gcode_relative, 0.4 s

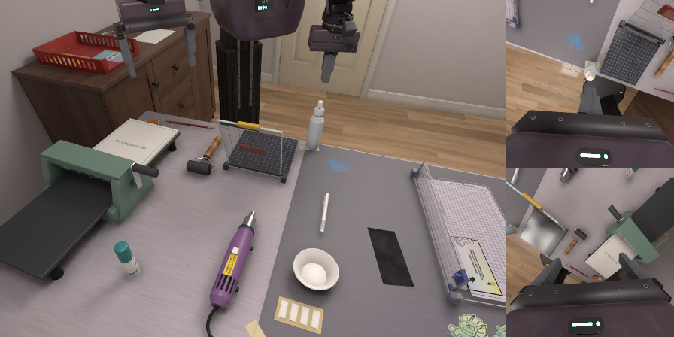R 403 -425 316, 0 0 -100, 0 -100 0, 110. L 446 -22 227, 0 0 -100, -50 -87 0, 0. Camera 995 -544 564, -64 36 -67, 47 88 2

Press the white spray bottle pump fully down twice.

T2 G91 G1 X1.6 Y-1.5 Z-33.0
